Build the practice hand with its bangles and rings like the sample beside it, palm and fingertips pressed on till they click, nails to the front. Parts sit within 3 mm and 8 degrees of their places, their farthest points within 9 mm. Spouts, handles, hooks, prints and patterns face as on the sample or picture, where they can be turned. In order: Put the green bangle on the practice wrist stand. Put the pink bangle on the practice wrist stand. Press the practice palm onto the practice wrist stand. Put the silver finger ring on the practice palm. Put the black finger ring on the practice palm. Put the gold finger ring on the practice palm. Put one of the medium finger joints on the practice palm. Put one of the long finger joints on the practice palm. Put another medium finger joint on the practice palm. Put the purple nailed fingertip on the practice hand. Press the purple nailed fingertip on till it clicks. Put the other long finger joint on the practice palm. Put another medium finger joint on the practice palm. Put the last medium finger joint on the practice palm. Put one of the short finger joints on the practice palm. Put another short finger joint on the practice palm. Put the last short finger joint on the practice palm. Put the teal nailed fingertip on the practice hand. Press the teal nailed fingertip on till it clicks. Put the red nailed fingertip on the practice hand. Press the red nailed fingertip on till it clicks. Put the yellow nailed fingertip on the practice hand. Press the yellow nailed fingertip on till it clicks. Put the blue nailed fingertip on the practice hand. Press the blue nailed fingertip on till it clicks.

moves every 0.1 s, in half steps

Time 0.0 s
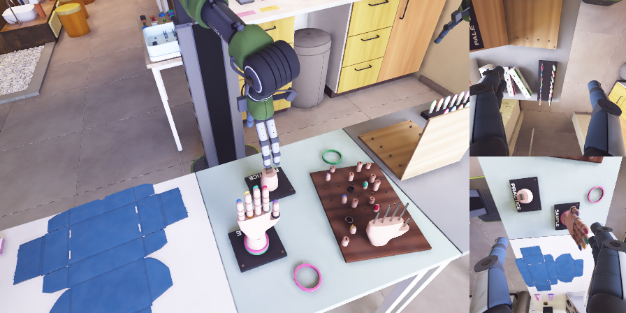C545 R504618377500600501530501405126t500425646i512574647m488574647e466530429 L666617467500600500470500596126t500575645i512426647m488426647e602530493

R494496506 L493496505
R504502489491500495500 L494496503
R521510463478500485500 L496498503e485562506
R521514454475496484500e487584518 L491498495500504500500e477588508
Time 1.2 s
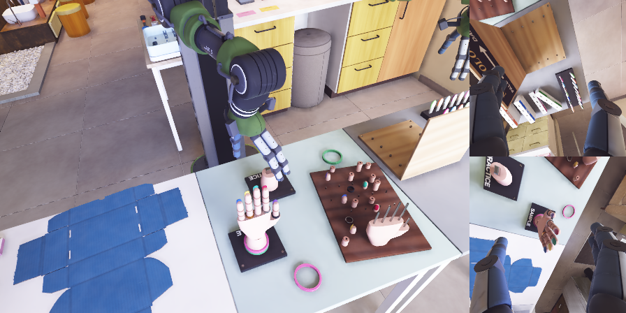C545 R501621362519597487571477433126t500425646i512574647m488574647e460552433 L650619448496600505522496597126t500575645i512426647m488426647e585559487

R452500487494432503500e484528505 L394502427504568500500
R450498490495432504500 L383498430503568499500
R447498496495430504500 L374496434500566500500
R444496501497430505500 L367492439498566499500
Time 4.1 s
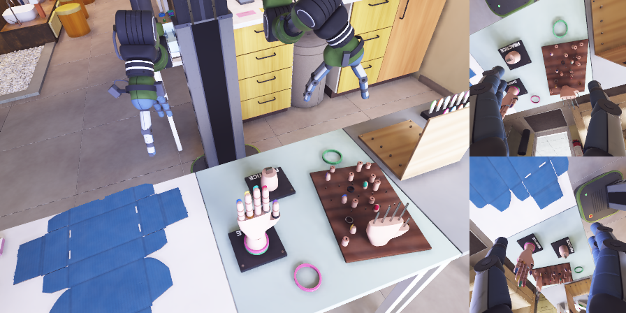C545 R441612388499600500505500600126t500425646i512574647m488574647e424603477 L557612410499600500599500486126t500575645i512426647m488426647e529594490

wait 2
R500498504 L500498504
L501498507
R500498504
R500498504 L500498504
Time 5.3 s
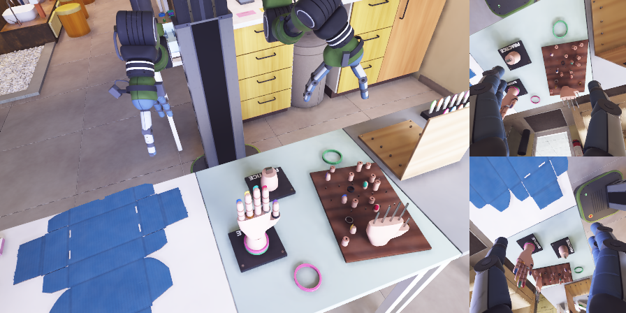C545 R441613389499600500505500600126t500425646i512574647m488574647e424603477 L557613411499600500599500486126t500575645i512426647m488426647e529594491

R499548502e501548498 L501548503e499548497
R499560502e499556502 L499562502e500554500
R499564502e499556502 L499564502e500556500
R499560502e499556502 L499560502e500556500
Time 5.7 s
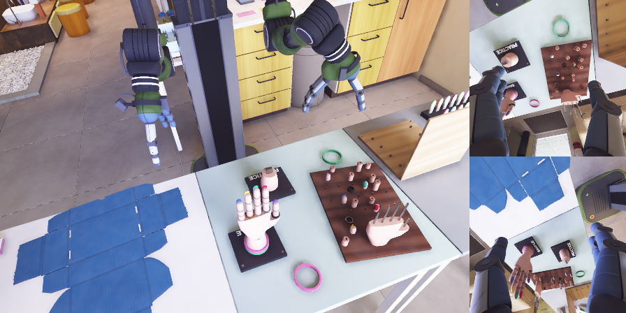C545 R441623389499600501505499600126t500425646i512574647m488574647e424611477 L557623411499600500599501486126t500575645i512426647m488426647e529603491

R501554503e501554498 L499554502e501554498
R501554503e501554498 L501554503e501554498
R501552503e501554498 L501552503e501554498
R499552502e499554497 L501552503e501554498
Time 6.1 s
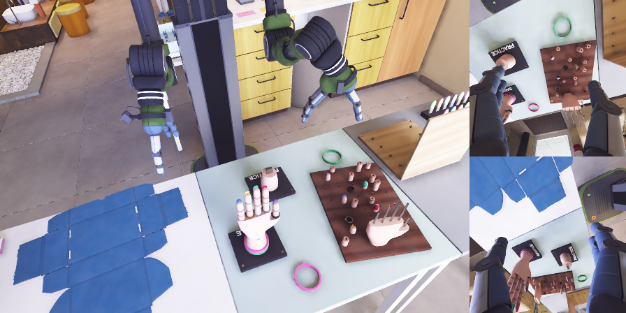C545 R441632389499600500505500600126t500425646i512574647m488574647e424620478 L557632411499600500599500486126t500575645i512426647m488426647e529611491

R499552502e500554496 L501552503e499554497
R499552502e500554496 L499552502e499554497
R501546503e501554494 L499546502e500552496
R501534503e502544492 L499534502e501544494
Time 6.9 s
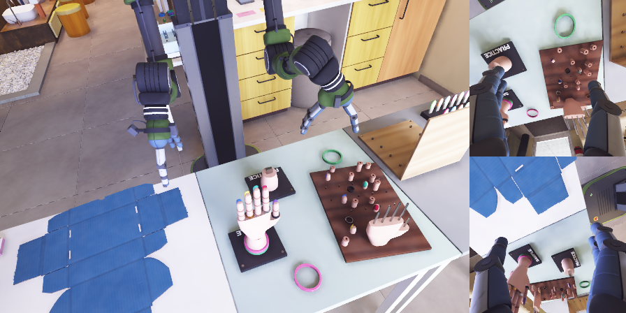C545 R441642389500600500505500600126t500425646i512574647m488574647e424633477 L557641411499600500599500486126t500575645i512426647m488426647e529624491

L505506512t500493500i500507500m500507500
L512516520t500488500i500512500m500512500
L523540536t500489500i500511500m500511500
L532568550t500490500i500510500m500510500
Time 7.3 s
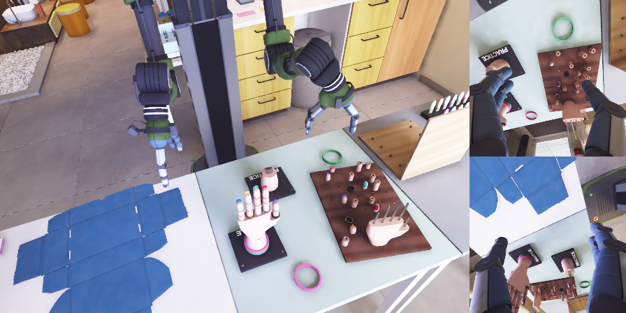C545 R441642389500600501505500600126t500425646i512574647m488574647e424633477 L559645414499600500599501486108t500563646i512438647m488438647e529625493

L537594560t500490501i500507501m500507501
L542610565t500498500i500502500m500502500
L542620567501500498500t500492501i500506501m500506501
L542624567t500478500i500517501m500517501
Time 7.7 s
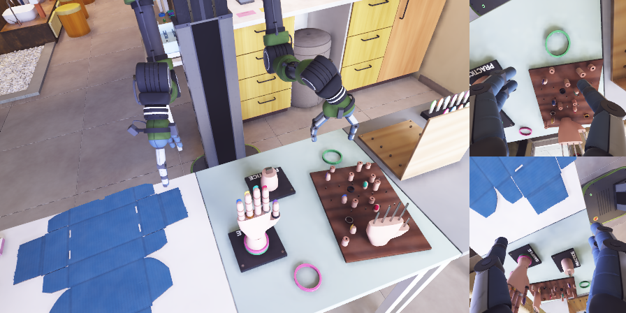C545 R441642389500600500505500600126t500425646i512574647m488574647e424633477 L565663424500600500599500486093t500554647i512445648m488445648e530631506

L538624563t500498500i500502500m500502500
L535618556t500508499i500495499m500495499
R499498502 L527598543
L519574531t500507499i500495499m500495499
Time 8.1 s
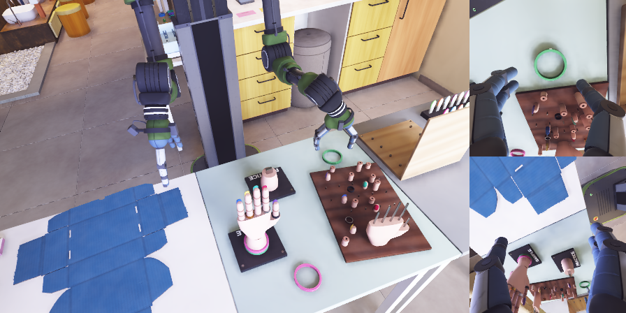C545 R441642389499600500505500600126t500425646i512574647m488574647e424633477 L571681432500600500599500486095t500557646i512444647m488444647e529635517

L509544517
L504522509
hold
hold
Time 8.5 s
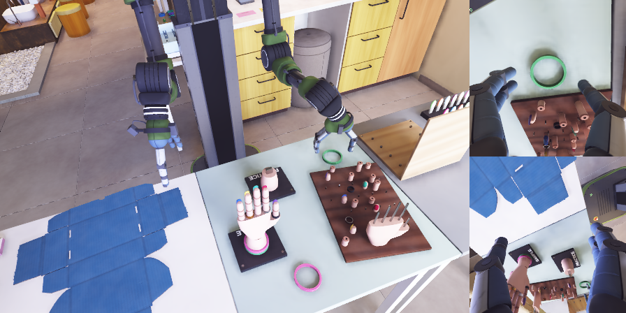C545 R441642389499600500505500600126t500425646i512574647m488574647e424633477 L572685434500600500599500486098t500558646i512443647m488443647e529635519

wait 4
L500498500
hold
hold
L499498502
hold
hold
L499508502t500496500i500504500m500504500
L499520502
L501534503t500496500i500504500m500504500
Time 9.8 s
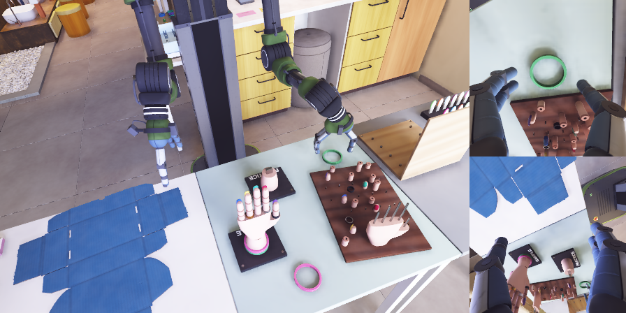C545 R441642389499600500505500600126t500425646i512574647m488574647e424633477 L572686434500600500599500486093t500555646i512446647m488446647e529635519

L501542503t500496500i500504500m500504500
L501540503t500496500i500504500m500504500
L499530502t500496500i500504500m500504500
L500518500t500496500i500505500m500505500
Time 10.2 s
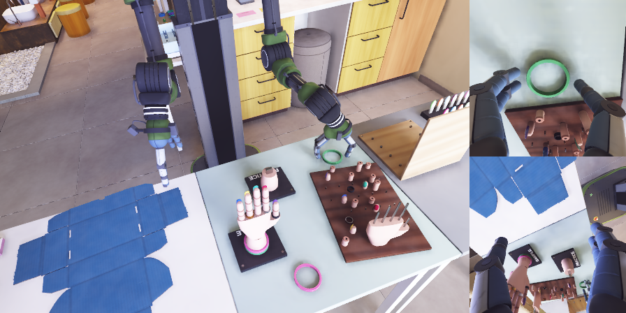C545 R441642389499600500505500600126t500425646i512574647m488574647e424633477 L572693434500600500599500486084t500551646i512450647m488450647e529636519

Lt500496500
Lt500496500i500505500m500505500
Lt500496500i500505500m500505500
Lt500496500i500505500m500505500
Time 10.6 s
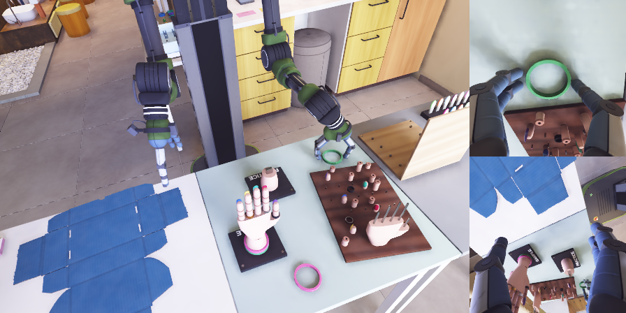C545 R441642389500600500505500600126t500425646i512574647m488574647e424633477 L572694433500600500599500486074t500546646i512455647m488454647e529635519

Lt500496500i500505500m500505500
Lt500496500i500505500m500505500
Lt500495500i500505500m500505500
Lt500495500i500505500m500505500
Lt500501500i500501500m500501500
Lt500497500i500503500m500503500
L500498504t500493499i500505500m500505500
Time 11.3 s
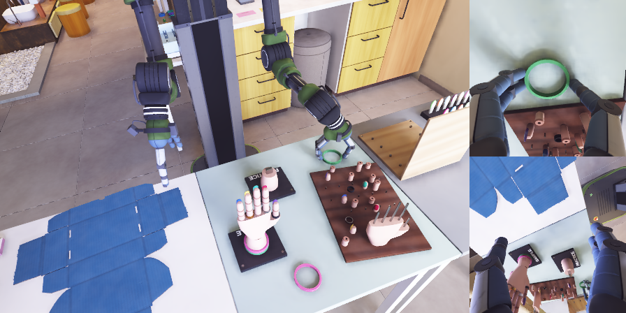C545 R441642389499600500505500600126t500425646i512574647m488574647e424633477 L572694433500600500599500486068t500543646i512458647m488458647e529635519

L500486504t500490499i500507500m500507500
L496470503
L483452493t500491499i500509499m500508499
L465442485
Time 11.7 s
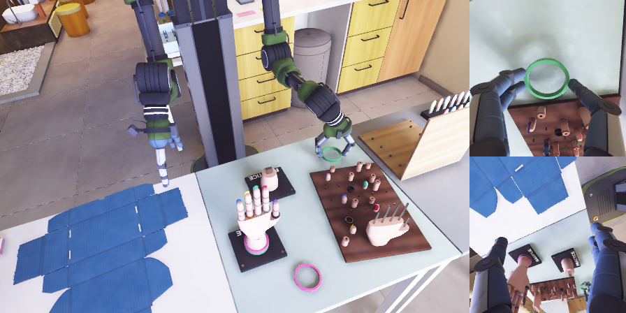C545 R441642389499600500505500600126t500425646i512574647m488574647e424633477 L571690433500600500599500486066t500541645i512458647m488459647e529636519

L438436472i500508499
L412434460
L394436452
L384440449
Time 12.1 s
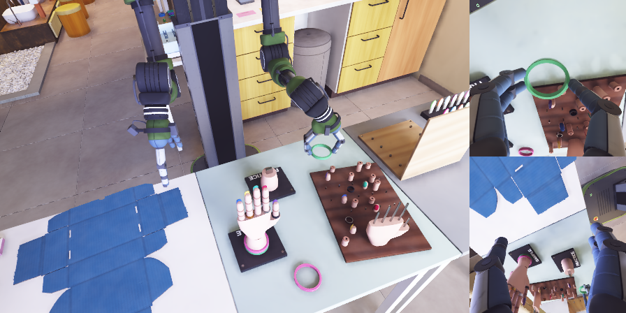C545 R441642389499600500505500600126t500425646i512574647m488574647e424633477 L557679426501600500599500486065t500541645i512459647m488459646e527635515

L381444447
L380448448
L379452446
L377456445
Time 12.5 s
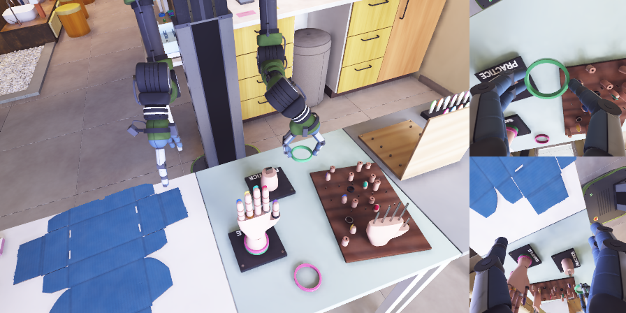C545 R441642389499600500505500600126t500425646i512574647m488574647e424633477 L538671417501600500599499486065t500541645i512459647m488459646e522632506

L377460445
L377466445
L386476450
L401490456
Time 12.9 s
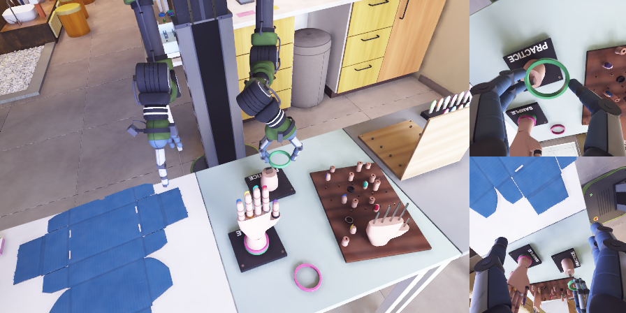C545 R441642389499600500505500600126t500425646i512574647m488574647e424633477 L518666408501600500599499486065t500541645i512459647m488459646e515627496

L432512471
L459536484
L481562494
L494580499
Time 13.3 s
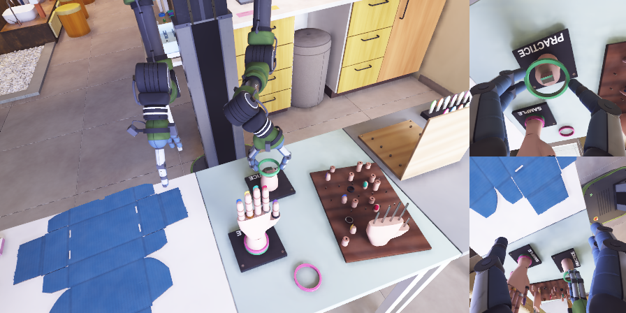C545 R441642389500600500505500600126t500425646i512574647m488574647e424633477 L511672405501600500599500486065t500541645i512459647m488459646e512624491

L499590502
L501592503
L501580503
L501564503
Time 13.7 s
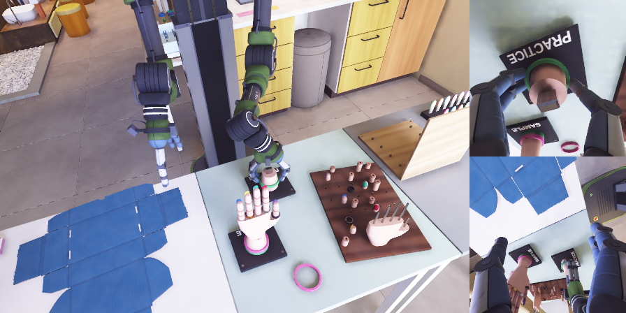C545 R441642389500600500505500600126t500425646i512574647m488574647e424633477 L511687405500600501599500486065t500542645i512459646m488459646e512624491

L501540503
hold
hold
hold
hold
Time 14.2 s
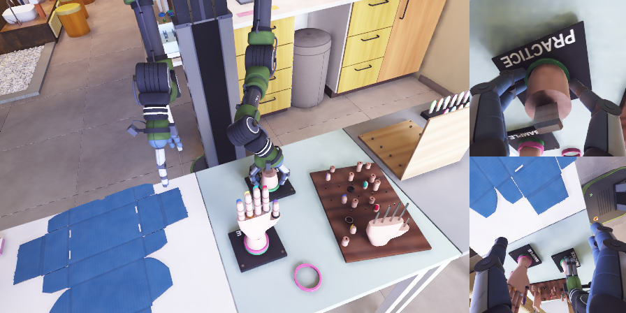C545 R441642389500600500505500600126t500425646i512574647m488574647e424633477 L511690405500600500599500486065t500542645i512459646m488459646e511624491

L501502503t500493500i500505500m500505500
L501500503t500498500i500502500m500502500
L501484503t500501500i500499500m500499500
L499462502t500502500i500498500m500498500
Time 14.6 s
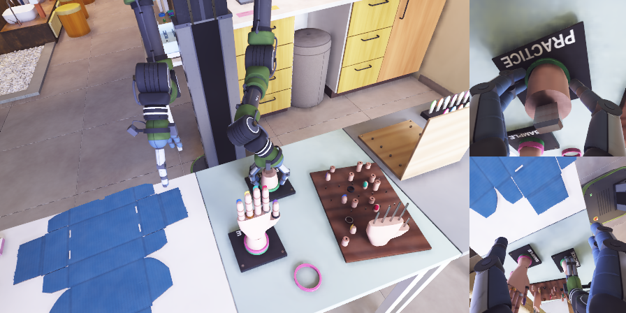C545 R441642389500600501505500600126t500425646i512574647m488574647e424633477 L511690405500600500599500486068t500543645i512458646m488458646e512624491

L499434502t500503500i500496500m500496500
L501412503t500504500i500495500m500495500
L501396503t500505500i500495500m500495500
L502390501
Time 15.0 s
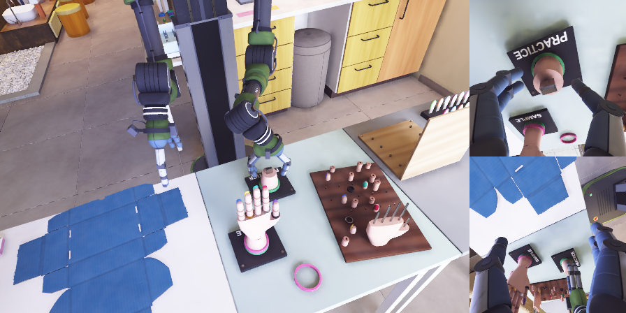C545 R441642389500600501505500600126t500425646i512574647m488574647e424633477 L511676405500600500599500486077t500548646i512453647m488453646e512624492

L505386487
L510384474501500503500
L515380458502500505500
L518378448502500505500
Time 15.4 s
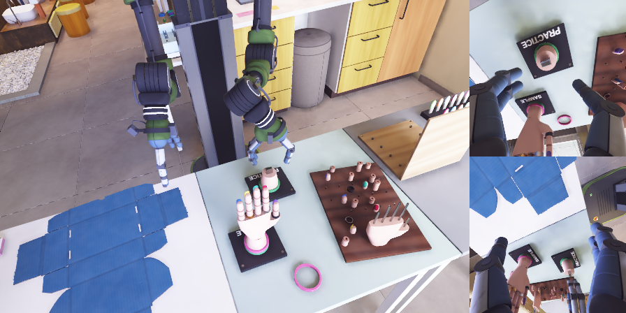C545 R441642389500600500505500600126t500425646i512574647m488574647e424633477 L513657400499600500599502486079t500549646i512452647m488453646e512621487

L519376442501500507500
L521378438501500507500
L522378437501500507500
L523378435502500505500
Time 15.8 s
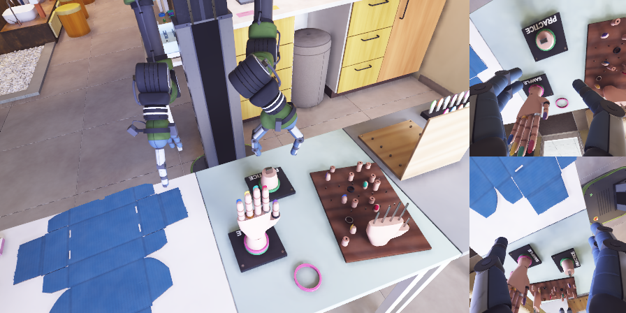C545 R441642389500600500505500600126t500425646i512574647m488574647e424633477 L516638390495600501599505486080t500549646i512452647m488453646e512611475

L522378432501500507500
L522378432501500507500
L523380430501500507500
L525384431501500507500
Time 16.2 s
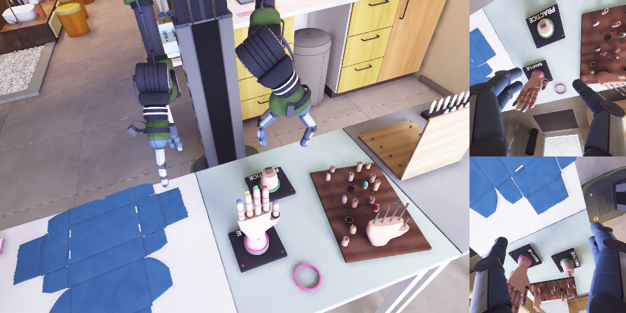C545 R441642389500600500505500600126t500425646i512574647m488574647e424633477 L519618378491600502599509486080t500549646i512452647m488453646e514595462

L523394435
L522410441500500504500
L517438454
L511464467
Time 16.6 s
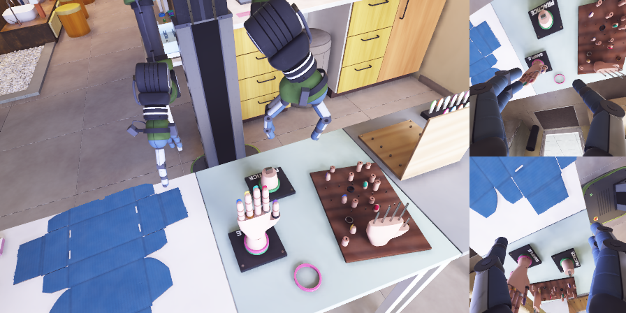C545 R441642389500600500505500600126t500425646i512574647m488574647e424633477 L522605368489599502598512486080t500549646i512452647m488453646e516576452

hold
hold
hold
hold
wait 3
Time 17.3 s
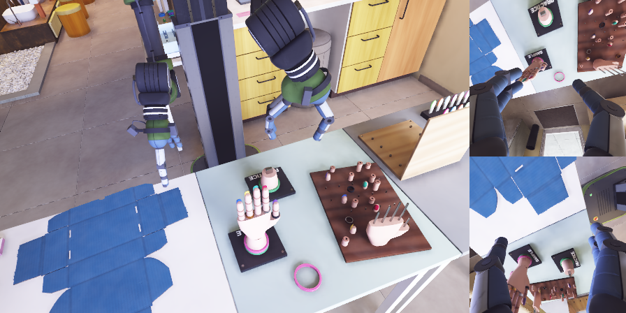C545 R441642389500600501505500600126t500425646i512574647m488574647e424633477 L523604366488599502598512486080t500549646i512452647m488453646e517572451

L503498504
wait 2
B501502497
B505507487
B512514473
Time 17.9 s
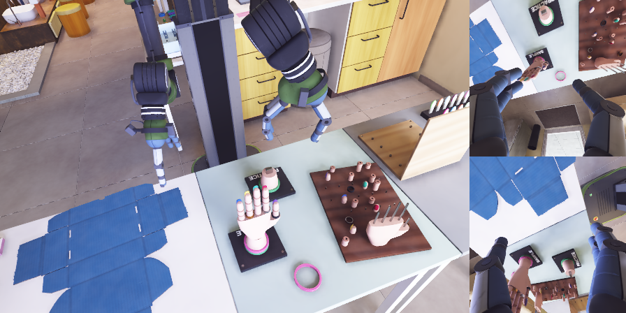C545 R439642389500600500507500600126t500425646i512574647m488574647e425633477 L521604365489599502598512485080t500549646i512452647m488453646e517572450

B518522459
B523528447
B527532437
B531535431
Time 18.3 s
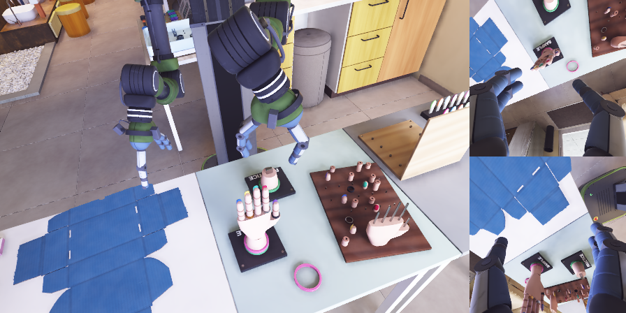C545 R429642388499600501524500597126t500425646i512574647m488574647e428633477 L505604350489599504594512468080t500549646i512452647m488453646e515572436

B533538427
B533538426
B531536428
B529533433
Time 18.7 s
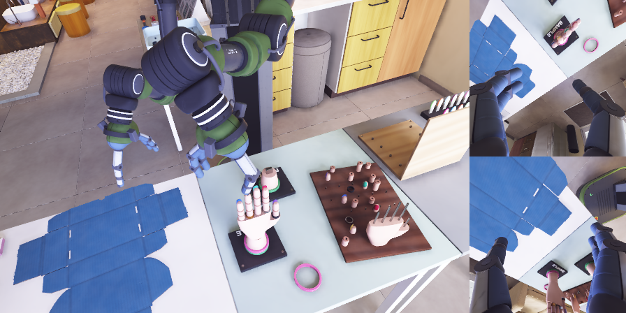C545 R415642390500600501545499589126t500425646i512574647m488574647e434633477 L481604336490599507585512448080t500549646i512452647m488453646e510572418

B526530440
B521525451
B515519464
B509512478
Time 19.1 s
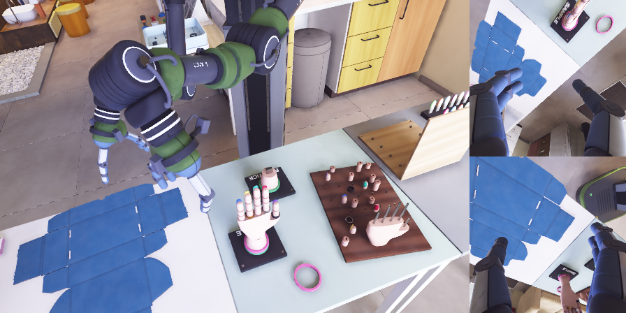C545 R406642392500600501557499582126t500425646i512574647m488574647e438633477 L465604330491599508577512437080t500549646i512452647m488453646e504572407

B504505491
hold
L501498507
hold
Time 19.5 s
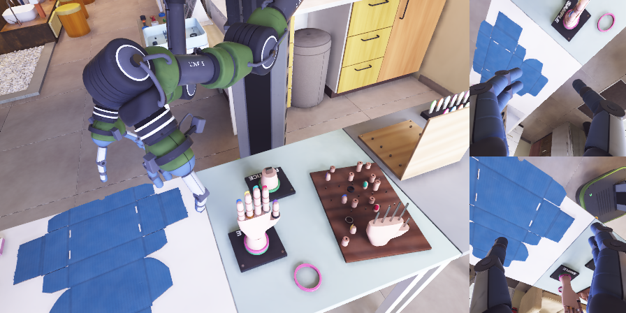C545 R406642393500600501557500582126t500425646i512574647m488574647e438633477 L464604331491599508577512437080t500549646i512452647m488453646e503573406

hold
hold
hold
hold
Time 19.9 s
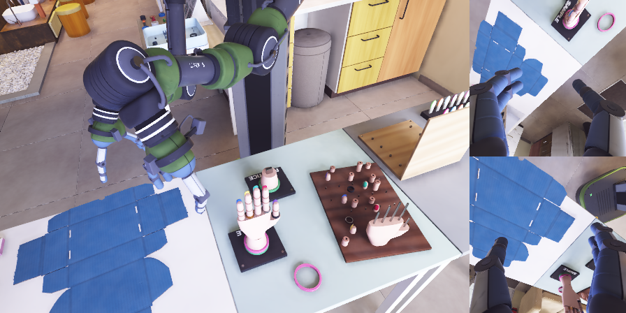C545 R406642393500600501557499582126t500425646i512574647m488574647e438633476 L464604331491599508577512437080t500549646i512452647m488453646e503572406

hold
L504498505i500499500m500499500
L515494502t500509500i500491500m500491500
L532494500
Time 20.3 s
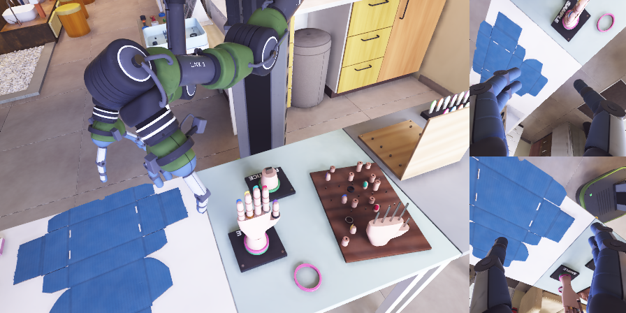C545 R406642393500600501557500582126t500425646i512574647m488574647e438633476 L465604331491599508577512437089t500553646i512448647m488448647e503573406

L559508497500502500500i500493500m500493500
L586528494498504499500
L607550494497508496500
L617566492497510496500
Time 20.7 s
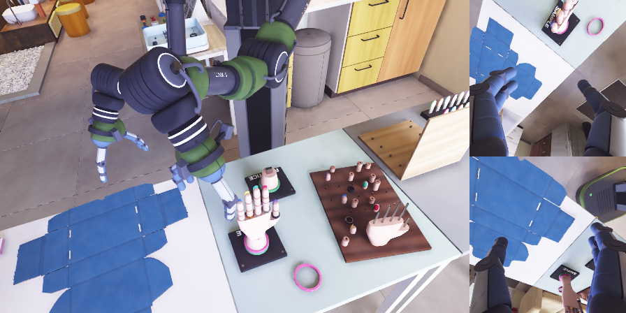C545 R406642393500600501557499582126t500425646i512574647m488574647e438633476 L478609329492599507575510435097t500558646i512444647m488444647e509582406

L619578493497510496500
L617588492497510496500
L614594493496510495500
L610598493495512497500
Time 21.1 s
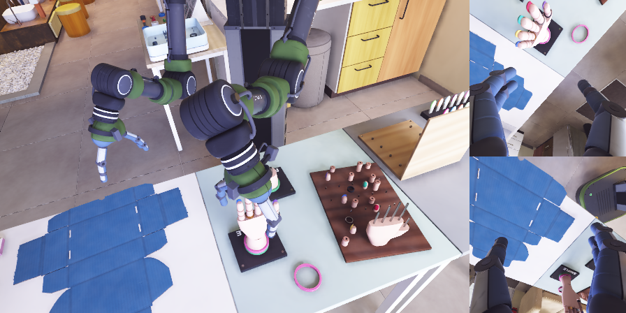C545 R406642393500600501557500582126t500425646i512574647m488574647e438633476 L497623328495600506571508430097t500558646i512444647m488444647e520597409

L604602494495512497500
L600606494497512498500
L594612496497510496500
L588616495496510495500
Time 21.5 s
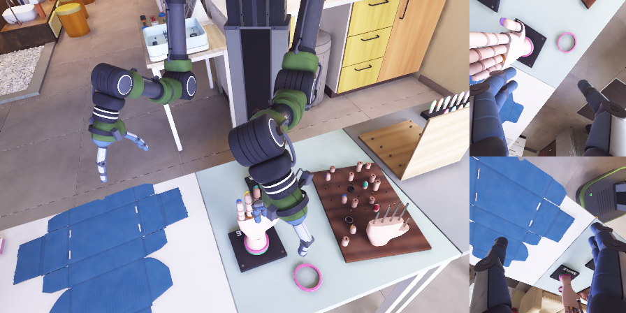C545 R406642393500600501557500582126t500425646i512574647m488574647e438633476 L513641326497600504567506426097t500558646i512444647m488444647e530608415

L580622497496510495500
L573626497495512497500
L565630498495512497500
L556632499495510497500
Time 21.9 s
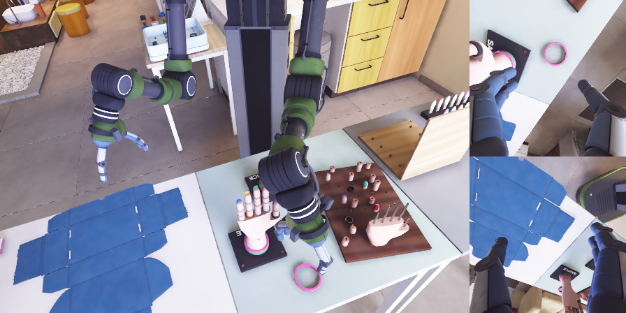C545 R406642393500600501557500582126t500425646i512574647m488574647e438633476 L523659326499600503562503422097t500558646i512444647m488444647e537616420

L544630500495510497500
L531624502
L520602502496506500500
L511578501
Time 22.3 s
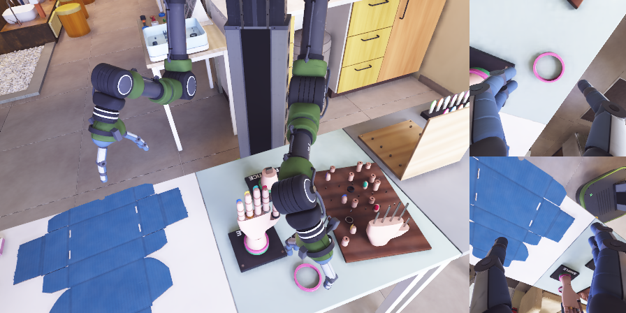C545 R406642393500600501557500582126t500425646i512574647m488574647e438633476 L529681325500600501559501419097t500558646i512444647m488444647e540618423

L503546502
hold
L501506503
hold
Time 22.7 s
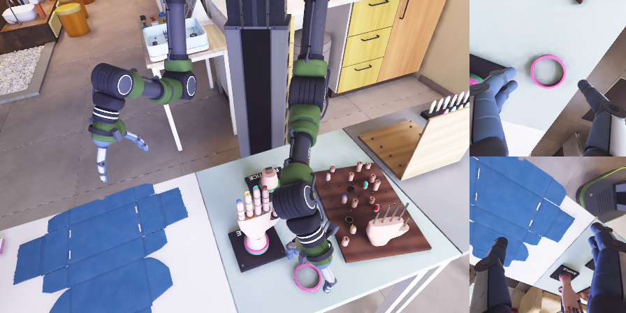C545 R406642393500600501557500582126t500425646i512574647m488574647e438633476 L530685325500600500558500419097t500558646i512444647m488444647e541619423

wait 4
L499496502
hold
hold
L499508502t500495500i500505500m500505500
L500520500
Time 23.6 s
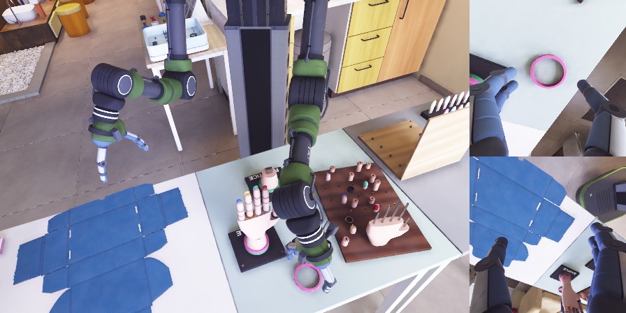C545 R406642393500600501557500582126t500425646i512574647m488574647e438633476 L529686325500600500558500419093t500556646i512446647m488446647e541619423

L500534500t500495500i500505500m500505500
L500542500501500498500t500495500i500505500m500505500
L501538503t500495500i500505500m500505500
L501530503t500495500i500505500m500505500
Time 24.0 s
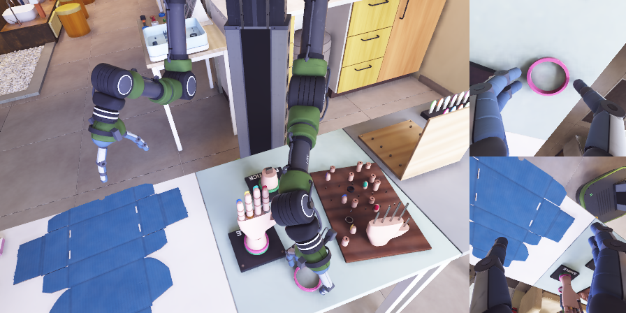C545 R406642393500600501557500582126t500425646i512574647m488574647e438633476 L529692325500600500558500419081t500549646i512452647m488452647e540617421

L501516503t500495500i500505500m500505500
Lt500495500i500505500m500505500
Lt500495500i500505500m500505500
Lt500495500i500505500m500505500
